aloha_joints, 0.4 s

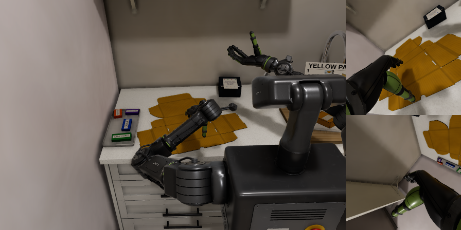R joints 83 25 -67 69 -67 8 -36, 719 -22 1307, 47 50 73, 51 52 -68, 96, tips 15 -12 123, 21 106 124, 4 106 125, -13 107 122, -28 104 102. L joints 55 32 -48 117 18 -106 63, 530 169 1012, 21 7 -98, -94 -26 -22, 96, tips 15 12 123, 21 -106 124, 4 -106 125, -13 -107 122, -28 -104 102. Torso joints 428. Base. Camera -459 253 1744, 82 2 -56, 0 -100 -4
[0.960, 0.559, -0.841, 2.048, 0.318, -1.846, 1.091, 1.00, 0.015, 0.012, 0.123, 0.021, -0.106, 0.124, 0.004, -0.106, 0.125, -0.013, -0.107, 0.122, -0.028, -0.104, 0.102, 1.453, 0.431, -1.165, 1.209, -1.169, 0.144, -0.626, 1.00, 0.015, -0.012, 0.123, 0.021, 0.106, 0.124, 0.004, 0.106, 0.125, -0.013, 0.107, 0.122, -0.028, 0.104, 0.102, 0.428, 0.000, 0.000, 0.000]

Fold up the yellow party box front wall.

[0.960, 0.559, -0.841, 2.048, 0.318, -1.845, 1.091, 1.00, 0.015, 0.012, 0.123, 0.021, -0.106, 0.124, 0.004, -0.106, 0.125, -0.013, -0.107, 0.122, -0.028, -0.104, 0.102, 1.375, 0.353, -1.199, 1.199, -0.726, -0.297, -0.084, 1.00, 0.015, -0.012, 0.123, 0.021, 0.106, 0.124, 0.004, 0.106, 0.125, -0.013, 0.107, 0.122, -0.028, 0.104, 0.102, 0.428, 0.000, 0.000, 0.000]
